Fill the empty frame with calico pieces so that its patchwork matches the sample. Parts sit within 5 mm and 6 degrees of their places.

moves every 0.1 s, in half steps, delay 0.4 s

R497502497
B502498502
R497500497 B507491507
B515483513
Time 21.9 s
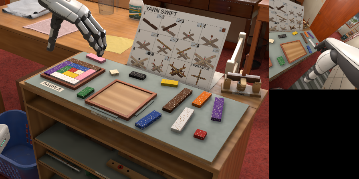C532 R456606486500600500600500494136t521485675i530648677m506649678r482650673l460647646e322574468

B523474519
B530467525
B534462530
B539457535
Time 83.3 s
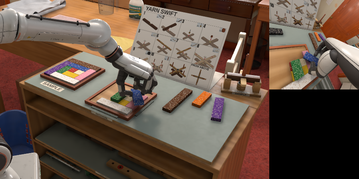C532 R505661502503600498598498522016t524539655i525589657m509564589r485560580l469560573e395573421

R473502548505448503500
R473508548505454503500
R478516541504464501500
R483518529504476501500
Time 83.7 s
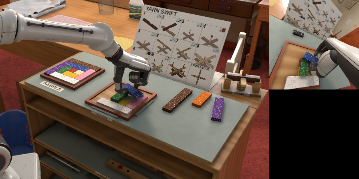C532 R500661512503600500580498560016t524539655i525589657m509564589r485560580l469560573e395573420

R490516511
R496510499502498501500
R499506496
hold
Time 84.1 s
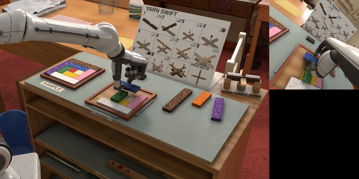C532 R496663522503600501557497582016t524539655i525589657m509564589r485560580l469560573e399573424

hold
hold
hold
R502512499498500509500
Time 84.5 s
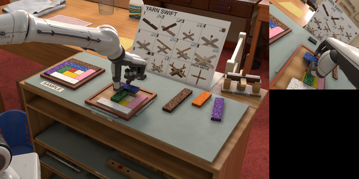C532 R495665523502600502555497583016t524539655i525589657m509564589r485560580l469560573e400573425

R504520501494500516500
R506522498491500515500
R503526495490500511500
R501524489493500506500
R500522485495500503500
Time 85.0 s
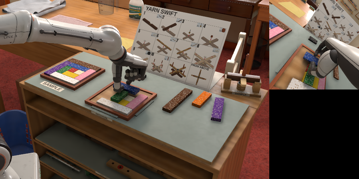C532 R495666523498600501556500583016t524539654i525590657m509564589r485560580l469560573e402573426

R498522486
hold
hold
R498520492
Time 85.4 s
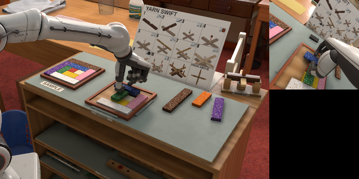C532 R496667522491599495555510583016t526541652i524591657m509564589r485560580l469560573e407574430

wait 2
R498512494
R497506495503498497500
R492506494514498490500
R492506492523498484500
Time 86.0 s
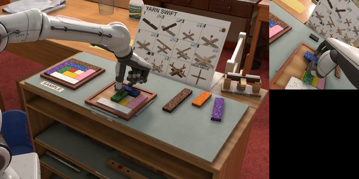C532 R496667522490599494556511582016t526541652i524592657m509564589r485560580l469560573e408574430

R494506491517500487500
R494506493
R497508497
hold
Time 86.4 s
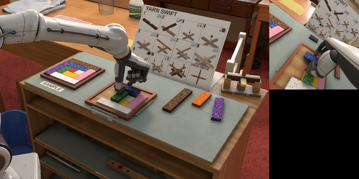C532 R496667522495600500555503583016t525541653i524591657m509564589r485560580l469560573e405574428

hold
hold
hold
R493510496511496495500
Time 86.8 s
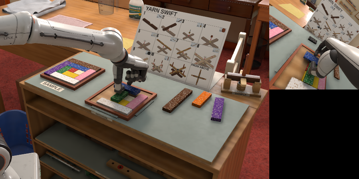C532 R496666522499600504555497583016t525541653i524591657m509564589r485560580l469560573e402573425

R493510496518492491500
R495514497506496498500
R500522500486500510500t502507499i502491497r500501499
R501528502479500514500
R501532498480500511500
R500530492487500507500t500506500i501490496
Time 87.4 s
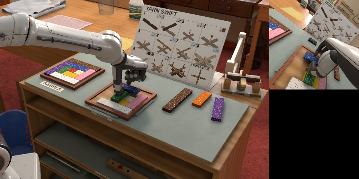C532 R495666522501599511553490584016t524541653i524591657m509564589r485560580l469560573e400573424

R501528487493500506500
R499528488497500503500
R499526490
hold
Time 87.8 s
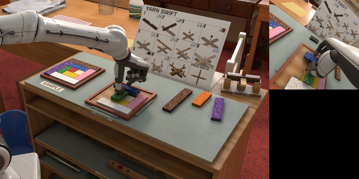C532 R495667522493600498553505585015t525541652i525592658m509564589r486561579l469560572e406574429

hold
hold
R498518494
R497510495503498497500
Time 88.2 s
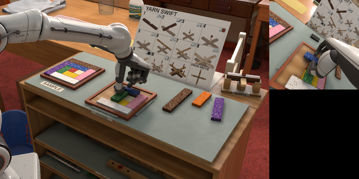C532 R495668521490599494553510584015t527542650i524592658m509564589r486561579l469560572e408574430

R494510493514498490500
R492512492525498485500
R492514492530498482500
R496516491525500483500
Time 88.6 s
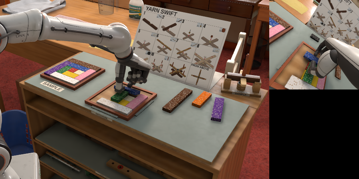C532 R496668522490599494553510584015t527542651i524592658m509564589r486561579l469560572e408574430

R498516492
R498518494505500497500
hold
R497518495
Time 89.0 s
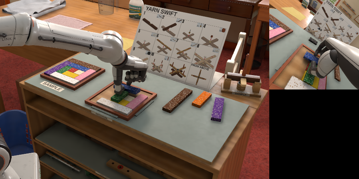C532 R495666522501599510552491585015t525542651i524592659m509564589r486561579l469560572e401573425

hold
hold
hold
R497520495511496503500
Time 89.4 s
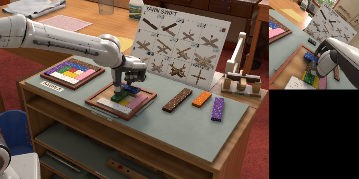C532 R495666522504599513552487584015t525542651i524592659m509564589r486561579l469560572e399573423

R497520495519494508500
R499524498505496511500
R501530502487498514500
R501536502481498513500
R499538498485500512500
R500538492488500509500
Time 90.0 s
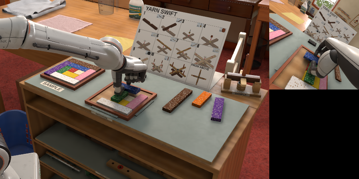C532 R495666522501598519551484584015t525542651i524592659m509564589r486561579l469560572e399573423

R501538487493498506500
R501536487499498502500
hold
hold
